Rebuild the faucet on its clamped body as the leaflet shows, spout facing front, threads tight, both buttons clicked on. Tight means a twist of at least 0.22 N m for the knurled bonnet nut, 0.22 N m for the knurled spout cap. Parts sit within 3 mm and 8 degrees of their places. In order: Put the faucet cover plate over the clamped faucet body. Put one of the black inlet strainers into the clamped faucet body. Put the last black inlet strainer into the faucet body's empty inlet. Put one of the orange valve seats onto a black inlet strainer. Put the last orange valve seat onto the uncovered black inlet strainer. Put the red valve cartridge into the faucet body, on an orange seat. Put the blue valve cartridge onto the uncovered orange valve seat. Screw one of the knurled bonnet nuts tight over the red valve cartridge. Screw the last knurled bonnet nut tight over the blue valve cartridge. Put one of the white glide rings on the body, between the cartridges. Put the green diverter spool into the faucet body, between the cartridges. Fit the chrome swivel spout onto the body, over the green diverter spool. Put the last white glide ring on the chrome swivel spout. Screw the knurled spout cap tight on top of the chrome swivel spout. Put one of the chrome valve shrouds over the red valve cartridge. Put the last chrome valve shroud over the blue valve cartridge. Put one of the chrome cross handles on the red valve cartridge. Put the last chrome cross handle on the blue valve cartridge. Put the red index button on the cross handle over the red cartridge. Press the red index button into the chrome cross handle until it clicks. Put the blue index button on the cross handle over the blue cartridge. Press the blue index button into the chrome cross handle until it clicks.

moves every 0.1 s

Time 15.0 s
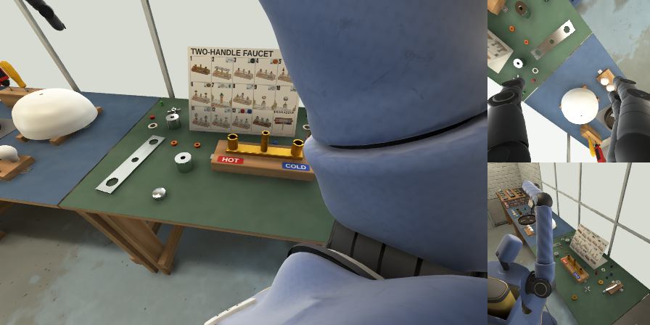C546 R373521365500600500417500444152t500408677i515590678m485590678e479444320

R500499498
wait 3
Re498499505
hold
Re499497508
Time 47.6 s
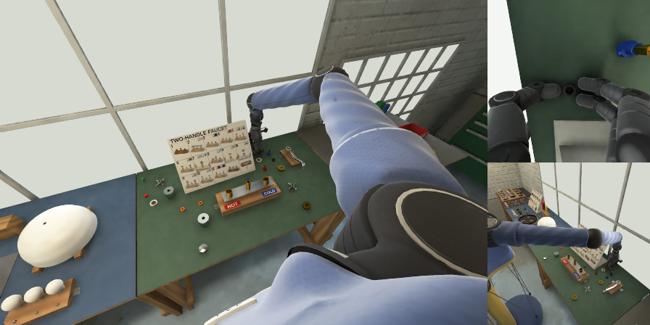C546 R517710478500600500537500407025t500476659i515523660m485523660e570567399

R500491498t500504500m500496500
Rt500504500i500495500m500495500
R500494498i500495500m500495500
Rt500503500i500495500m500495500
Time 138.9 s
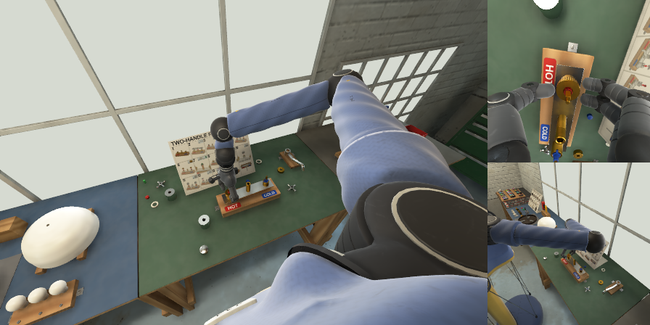C546 R480690379500600500453500588043t500466659i515531660m485531660e581568396

R500499498501467499500
R499498498500457500500e501496500
R500498499500454500500
R500498499500453500500e501495500
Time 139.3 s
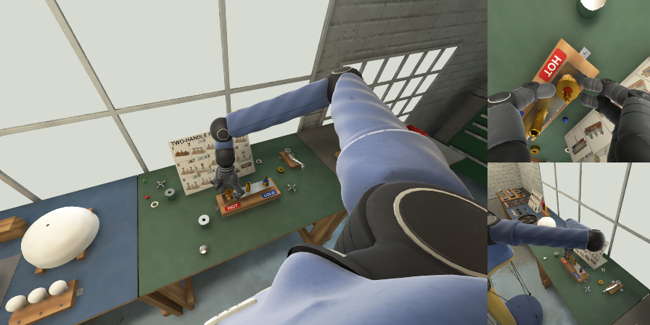C546 R481690379500600500412500547042t500467659i515531660m485531660e580566397

R500499498500453500500
R499498498501453500500e499496500
R500499498501453500500
R500499498500453500500e499495500
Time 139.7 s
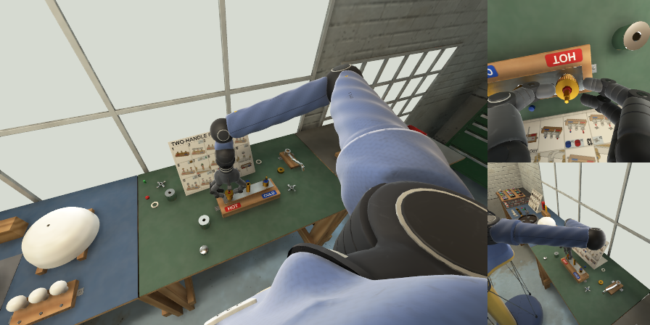C546 R480690379500600500403500477042t500467659i515531660m485531660e579565397

R500499498500453500500
R499497498500453500500e499495500
R500498498500453500500
R500499499501453500500e500494500
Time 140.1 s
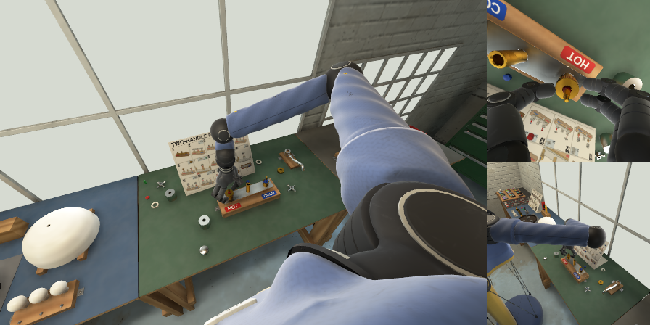C546 R481691378500600500442500418042t500467659i515531660m485531660e578563397

R500499498501453500500
R500498498500453500500
R500499498500453500500e500495501
R500498499501453500500
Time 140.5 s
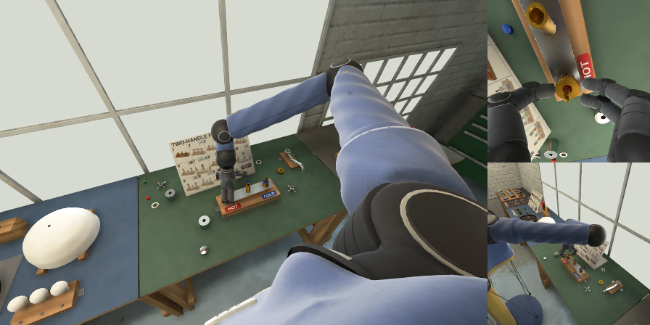C546 R481691378499600500510500401042t500467659i515531660m485531660e577560398

R500498499501452500500
R500498499500453500500
R500499498500453499500
R500499499501453500500e498491501
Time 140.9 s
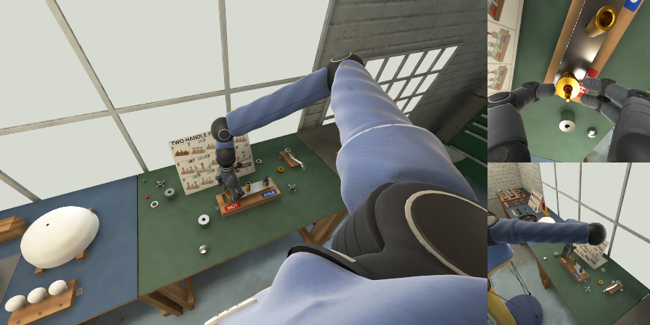C546 R481689378500600500574500432042t500467659i515531660m485531660e576557398

R500499499501453500500
R500498499500453500500
R500498499500453500500e498494501
R500498499500453500500
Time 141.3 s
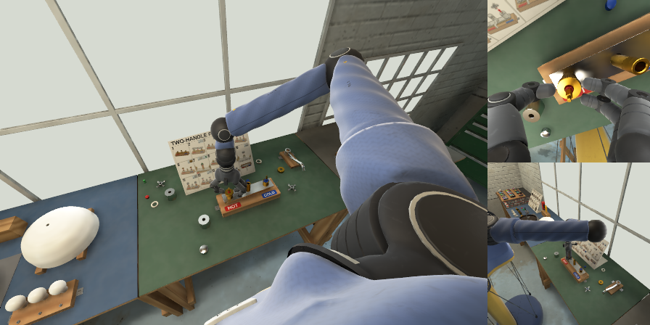C546 R481690379500600500600500498042t500467659i515531660m485531660e575554398

R500499499500453500500
R499500498500453500500e498495500
R499498499501455500500
R499497499501458500500
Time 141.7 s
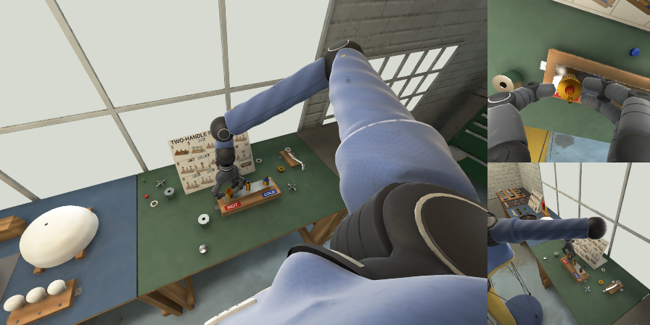C546 R481688379500600500577500563042t500467659i515531660m485531660e573549399

R499497499500472500500e499495501
R500500498500489500500
hold
hold
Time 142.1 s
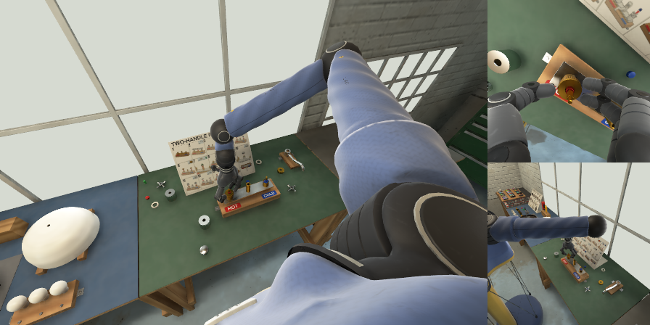C546 R481691379500600500558500581042t500467659i515531660m485531660e572550399

Rt500503500i500498500m500498500
R500498499500500500500t500506500i500495500m500495500
Ri500495500
Rt500504500i500495500m500495500
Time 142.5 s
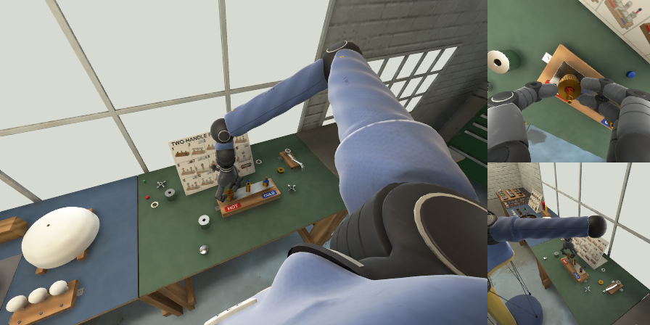C546 R481690379500600500559500581034t500471659i515528660m485528660e572550399

Rt500498500i500495500m500495500
Ri500495500m500500501
Rt500503498i500498499m500497499
Rt500509496i500494497m500493497
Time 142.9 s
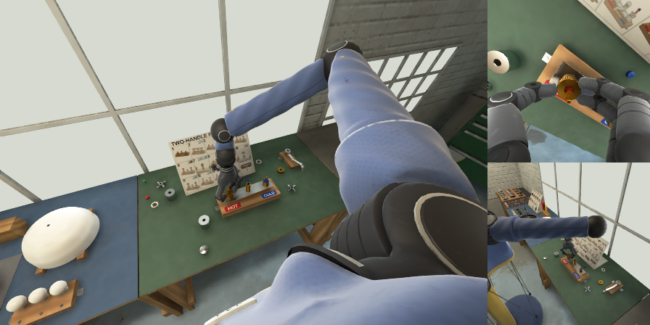C546 R481690379500600500559500581032t500471658i515525660m485526660e572550399

Rt500513494i500490495m500490495
R500499498500513500500t500508496i500492496m500492496
R500499498500531500500t500510496i500490496m500490496
R500499498500541500500t500512495i500489495m500489495e504506499
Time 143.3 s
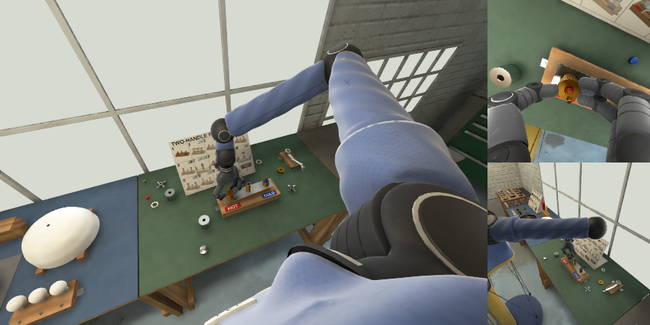C546 R481690379500600500580500560031t500472658i515525660m485526660e573551399

R500499497500545500500t500513495i500488495m500487495
R500499497500547500500t500514494i500487494m500487494
R500499497500547500500
R500499497500547500500e504507500
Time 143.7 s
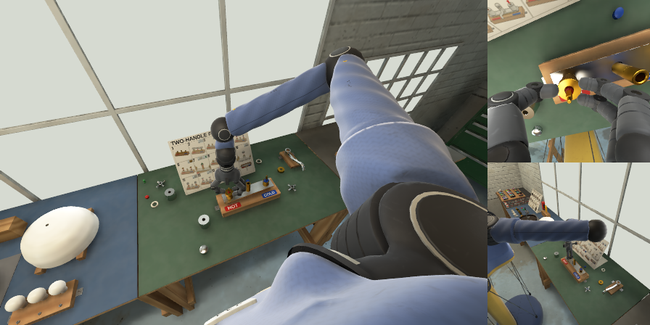C546 R481689379500600500600500493031t500472658i515525660m485526660e575553398

R500499496499547500500
R500499496499547500500
R500499496500547500500
R499499496500547499500e501506500
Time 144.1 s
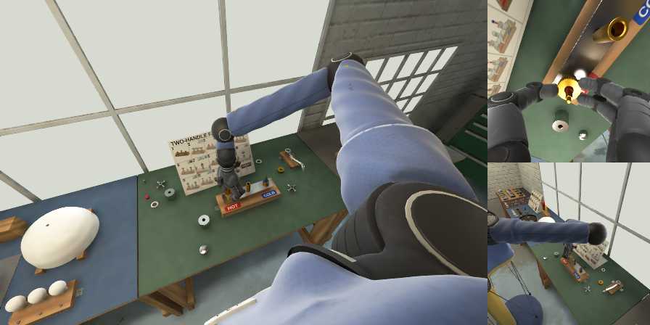C546 R481690379499600500571500429030t500472658i515525660m485525660e577557397

R499499496500547500500e500505499
R498499496500547500500e503505499
R499499496499547500500e503507499
R498499496499546500500e503507500
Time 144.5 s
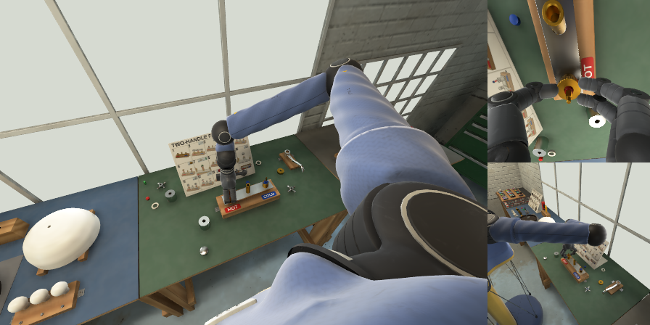C546 R481691379500600500507500400030t500472658i515524660m485525660e577559398

R498499496499547500500e503509499
R498499497499547500500e504506499
R498499497500547500500
R498499497500547500500
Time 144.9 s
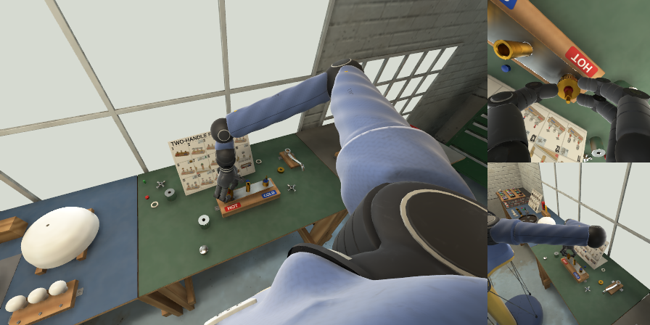C546 R481690379500600501440501420030t500471659i515524660m485524660e578561397

R498499497499547500500e503507499
R498499498499547501500
R498499498500547501500
R498499498500547500500e504507499
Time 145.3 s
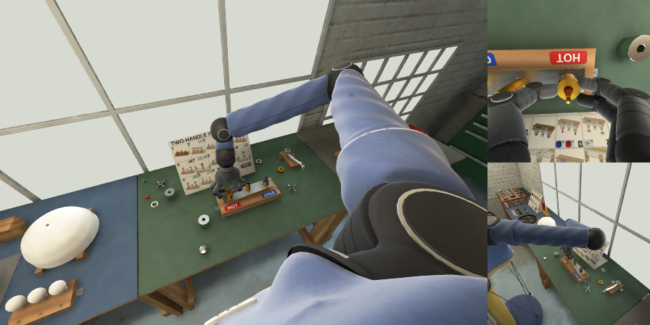C546 R481690379500600501402500479030t500471658i515524660m485525660e579564397

R498499498499547500500
R498499498500545501500e503505498
R498499498500539501500
R498499499500523501500
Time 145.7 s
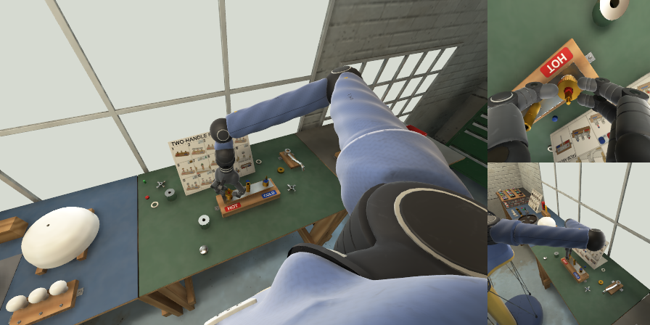C546 R481690378500600500407501538030t500472658i515523660m485526660e579566397

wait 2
Rt500514494i500491495m500487494
Rt500507498i500495498m500494498
Rt500499500i500501500m500500501
Rt500498500i500502500m500502500
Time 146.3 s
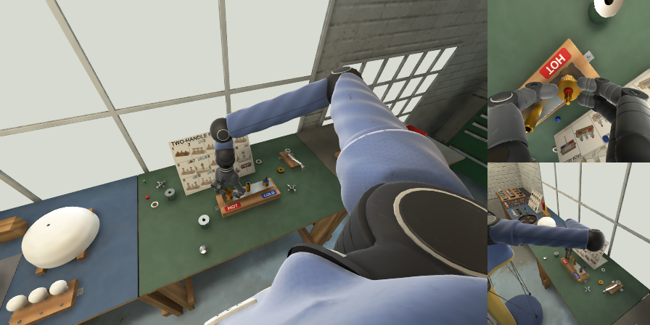C546 R481690379500600500408500540030t500471658i515522660m485525661e579567397

R499500500500501500500t500497500i500503500m500504500
Rt500496500i500505500m500505500
R500499499t500493501i500510500m500507500
hold
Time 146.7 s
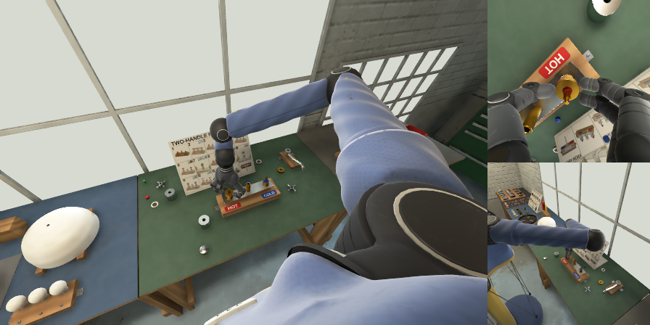C546 R481690379500600500409501541041t500466658i515528660m485531661e579567397

Rt500498500m500503499
Rt500501500i500502500
Rt500502500
hold
hold
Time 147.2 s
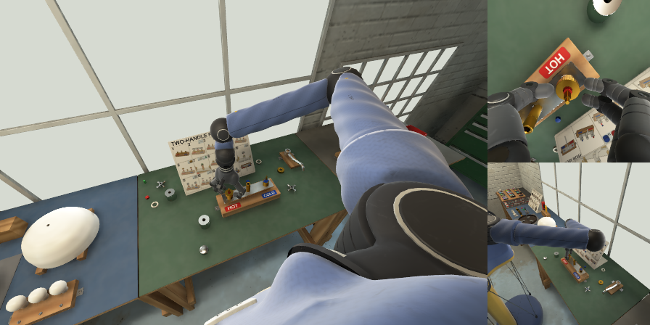C546 R481690379500600500409500541046t500465659i515534660m485534660e579567397

R500488499t500499500i500501500m500501500
R502477500501498500500e504480500
R507470503501494500500e509468499
R511467508500490500500e517472496
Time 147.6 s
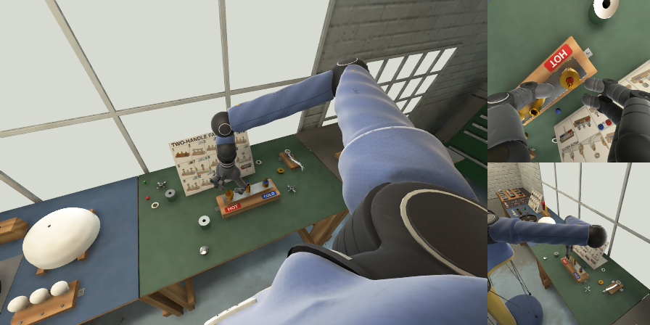C546 R483683380500600501406500535048t500464659i515534660m485534660e581561397

R519471514500484500500e527479493
R531480523500475500500e538489488
R538488530500469499500e543495484
R540496532500467499500e540496484
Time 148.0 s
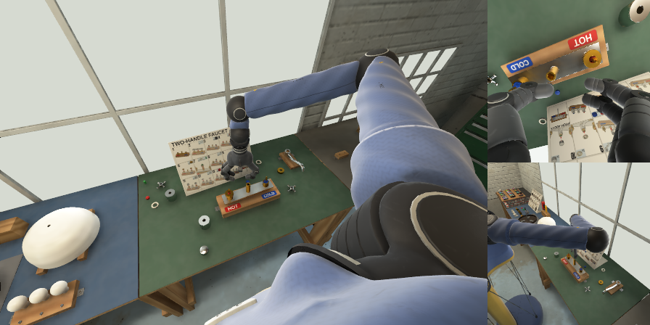C546 R496674392500600500400500497048t500464659i515534660m485534660e596552392

R540502531500466499500
R539502531501466500500
R539504530501467500500
R540502531501467499500
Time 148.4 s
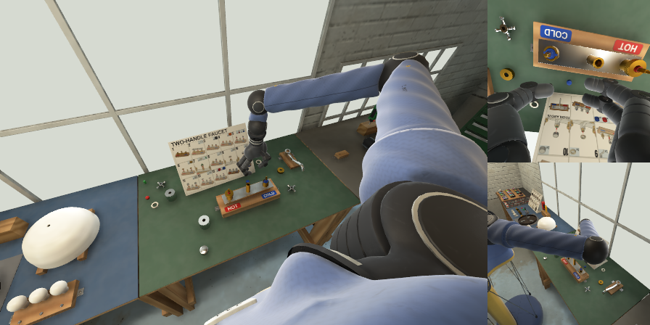C546 R514676406499600500415499448048t500464659i515534660m485534660e612553384

R540502531501466499500e525499485
R540503531501466500500e522499485
R539503531501467500500e521502486
R538502530501467500500
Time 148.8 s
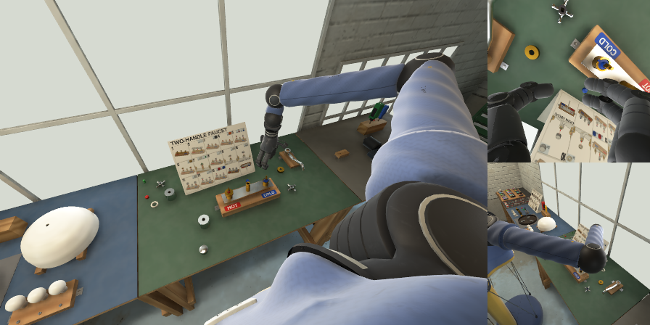C546 R531677420499600499451499413048t500464659i515534660m485534660e622552377

R538506530501467499500
R539515530501467499500
R535526528501470500500
R526539520501478500500
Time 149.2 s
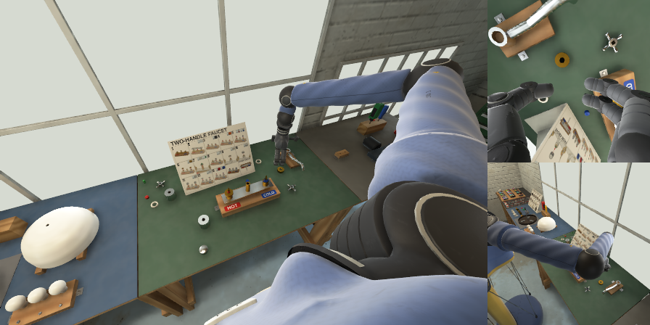C546 R547686434499600499495498400048t500464659i515534660m485534660e627554374

R516544512502486499500
R508540505502493499500
R502531500
R499521498501499500500
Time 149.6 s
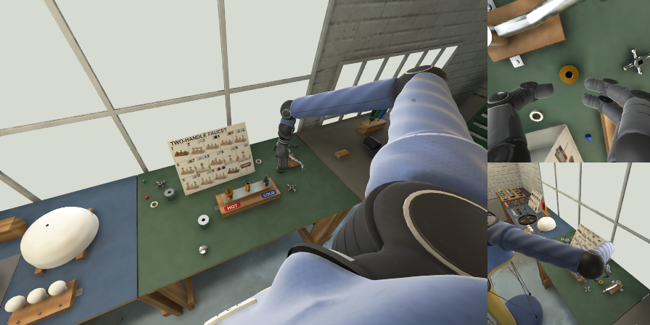C546 R551703436500600499505499400048t500464659i515534660m485534660e623559376

R499511498
R499503498501500501500
Re499500501
hold
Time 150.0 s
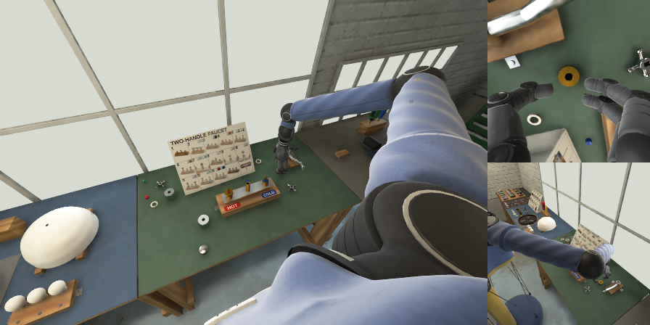C546 R551704436500600500505500400048t500464659i515534660m485534660e623560377

hold
hold
hold
R505503499
R509508499
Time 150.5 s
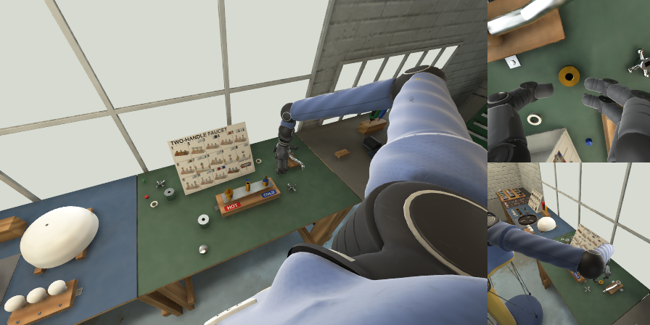C546 R552705436500600500505500400048t500464659i515534660m485534660e623560377

R509511499
R506511499
R502510499
R500507499
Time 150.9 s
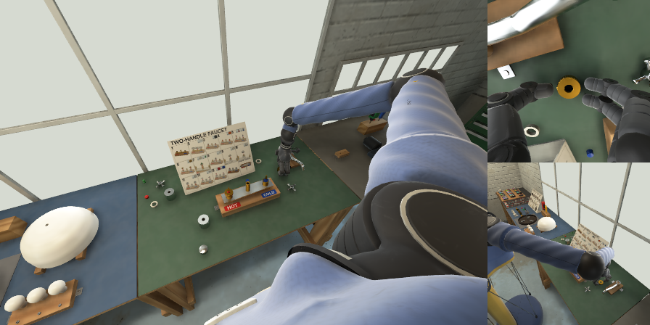C546 R554710436499600500505500400048t500464659i515534660m485534660e622562377

R500503499
hold
hold
R499498498
hold
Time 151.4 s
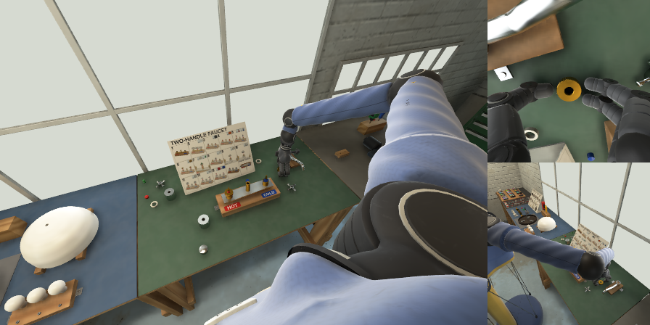C546 R554712436499600500505500400048t500464659i515534660m485534660e622562377

hold
Rt500505500i500495500m500495500
hold
Ri500495500m500495500
Rt500506500i500495500m500495500
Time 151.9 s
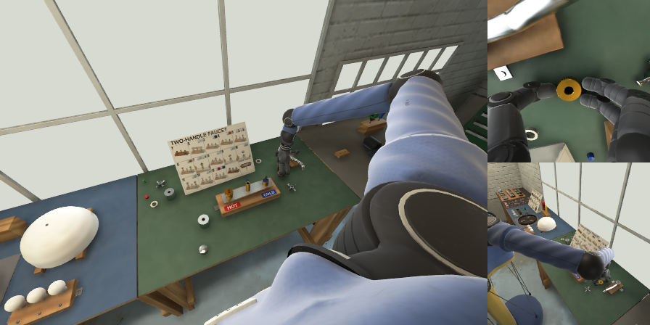C546 R554712436499600500505500400039t500468659i515530660m485530660e622562377

Ri500495500m500495500
Rt500499500i500495500m500495500
Rt500498500i500499500m500500501
Rt500502498i500498498m500498499
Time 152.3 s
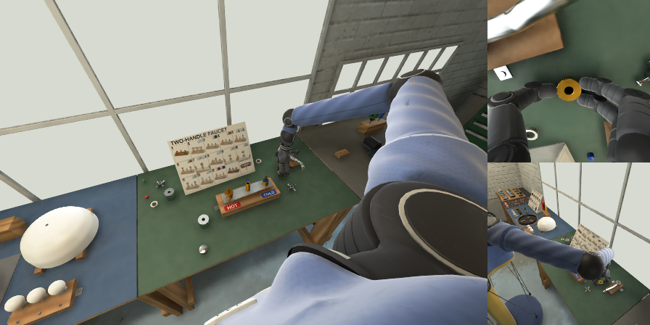C546 R554712436499600500505500400034t500469659i515526661m485526660e622562377

Rt500508497i500496498m500496498
Rt500510496i500494497m500494497
R500492497500498500500t500508497
R499483494500495500500t500508497i500492497m500492497
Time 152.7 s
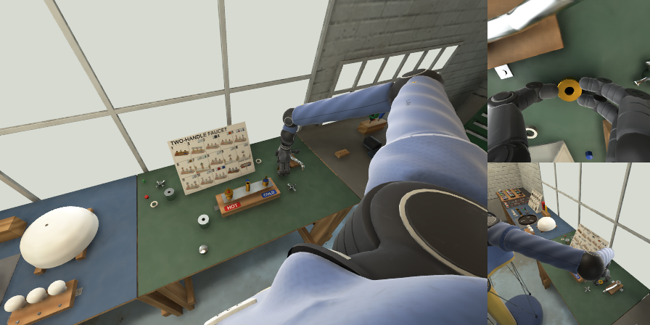C546 R554710435499600500508500400031t500472658i515526660m485525660e623562377

R498472487500487500500e508488495
R496463477500475500500e514486491
R494459469501465499500
R494462464500460499500
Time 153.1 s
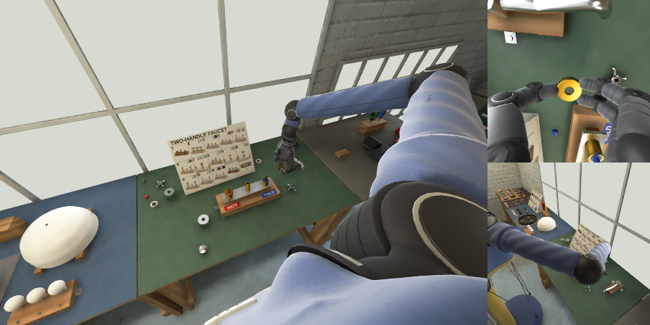C546 R552694425500600501547501412031t500472658i515526660m485525660e630556371

R492463463499458500500
R491465463499457500500
R490468465500457499500e511493490
R488470466500457499500
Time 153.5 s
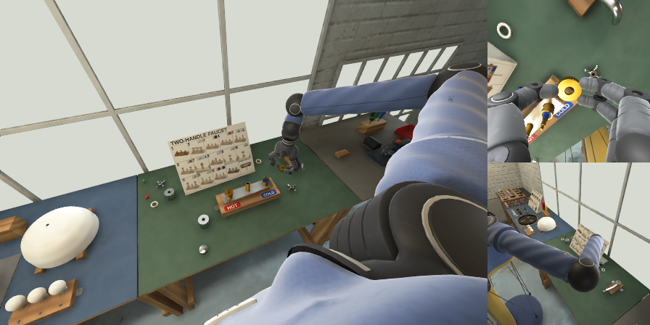C546 R548681410500600501591501459031t500472658i515526660m485525660e638555365

R485473468499457499500
R482477470499457499500
R478483475499458500500
R473491481499460500500e485494513
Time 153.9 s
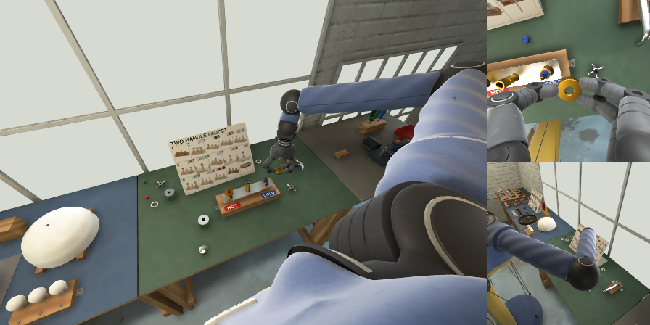C546 R540673399500600500598500522031t500472658i515526660m485525660e638553365

R473497485499464500500e481492516
R476502489500471500500
R483506492500479500500
R491508494500488500500
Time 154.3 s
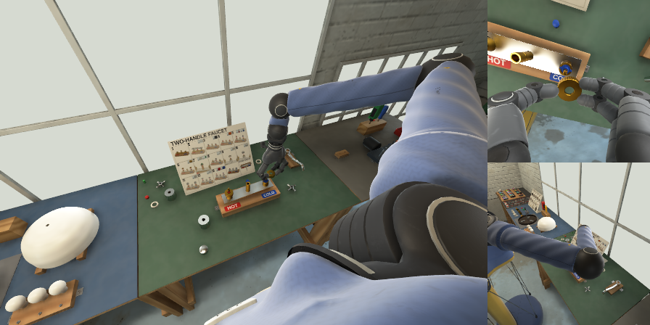C546 R531675395500600500581500559031t500472658i515526660m485525660e630551372

R497507496500495500500
hold
hold
R499498499
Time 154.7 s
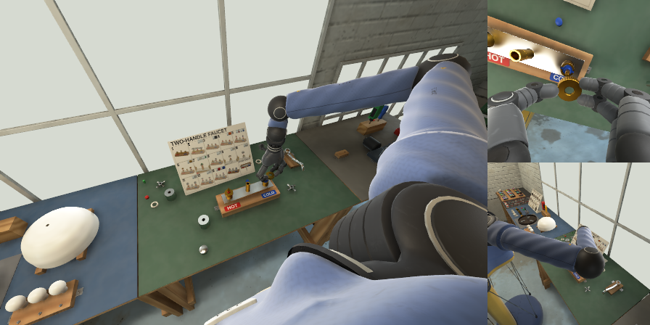C546 R531677395500600500580500561031t500472658i515526660m485525660e628551373

hold
hold
hold
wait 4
R495499502
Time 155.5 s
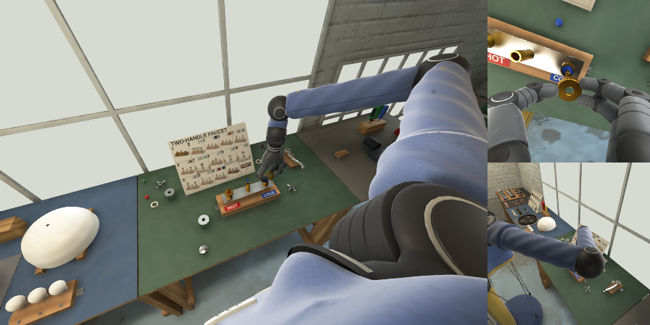C546 R531677395500600500580500560031t500472658i515526660m485525660e628551373

R490500505
R490501506
R493501504
R496502501
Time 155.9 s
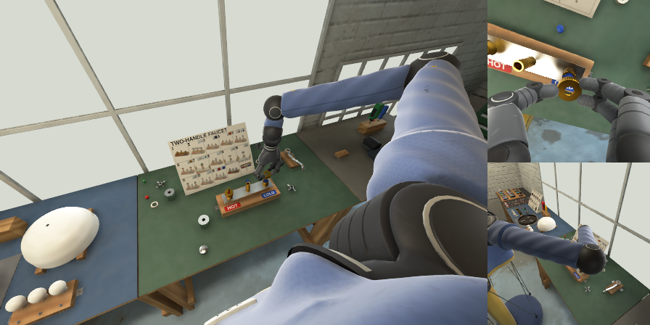C546 R527678397500600500580500560031t500472658i515526660m485525660e624551376

R499506499
R500511499
R500515499
R500516498
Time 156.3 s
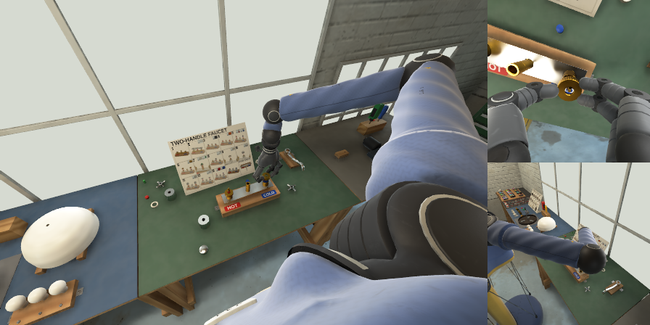C546 R527683398500600500580500560031t500472658i515526660m485525660e622553377

R499513498
R499509498
R500505499
R500504499
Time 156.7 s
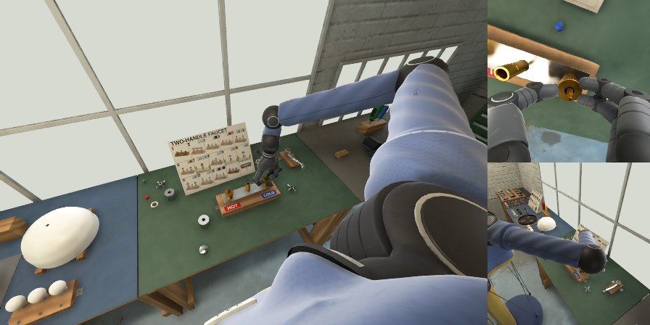C546 R527688398500600500580500560031t500472658i515526660m485525660e621554378

R500504498
hold
R499500499
Re499499501
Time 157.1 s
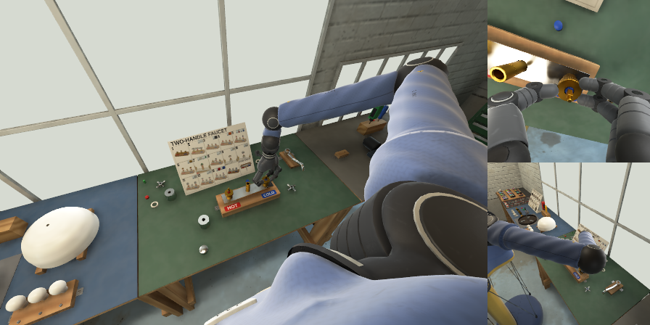C546 R527689398501600500580499560031t500472658i515525660m485525660e621555379

hold
hold
R499500498500518501500
R499500498499536501500
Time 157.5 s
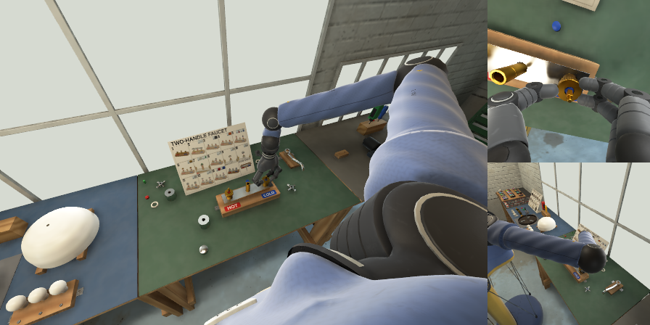C546 R527690398501600501586499551031t500472658i515525660m485525660e621555379

R500500499499544501500e502502499
R499500499500547501500
R499500499500549501500
R500500499499549501500
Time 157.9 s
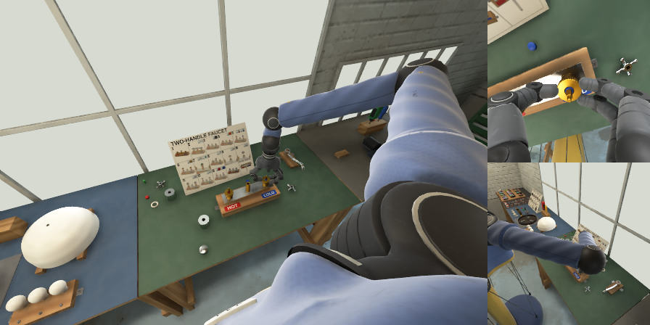C546 R527690398500600500599500485031t500472658i515525660m485525660e622556378

R500500499499548501500e501502499
R500500499500549500500
R499500499500549500500
R500500499500548501500
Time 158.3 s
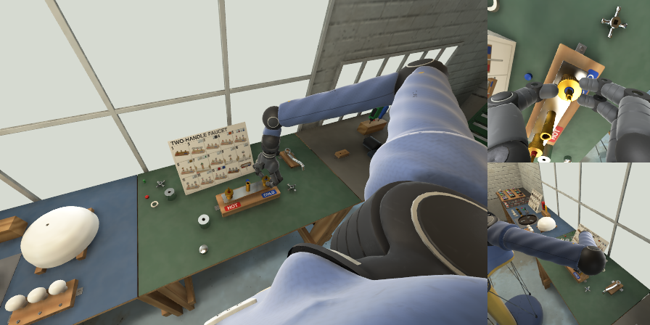C546 R527689398500600500563500422031t500472658i515525660m485525660e622556378

R500499498500548501500e504503497
R500499498500548500500
R500500498500548500500
R500499498500547500500e503503498
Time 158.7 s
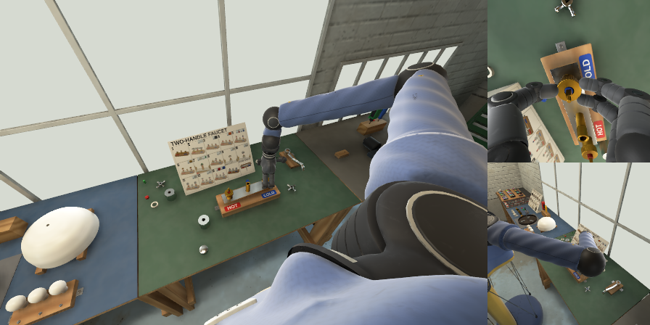C546 R527690398500600500495500400031t500472658i515525660m485525660e623558377

R500499498500546500500
R500499498501546500500
R500499498501546500500e502501499
R500499498500546500500
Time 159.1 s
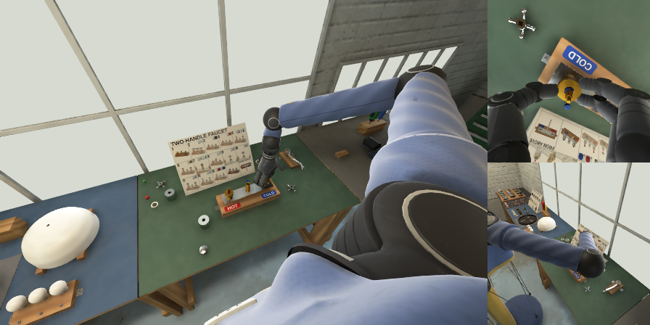C546 R527690398500600500432500427031t500472658i515525660m485525660e623558377

R500499498500546500500
R500499498500546500500
R500499498500546500500e502501499
R500499498500546500500
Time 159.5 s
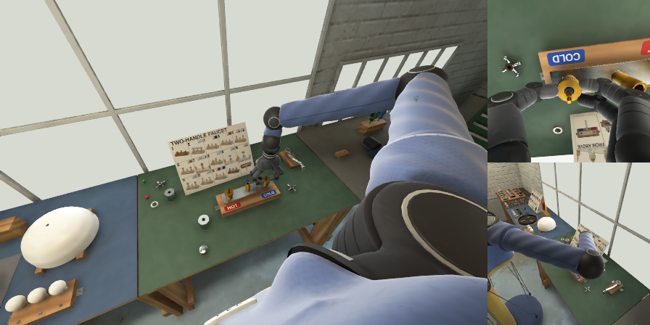C546 R527690398500600500401500489031t500472658i515525660m485525660e623559377

R499499498500546500500
R499499498500546500500
R500499498500546500500e499501500
R499499498500546500500
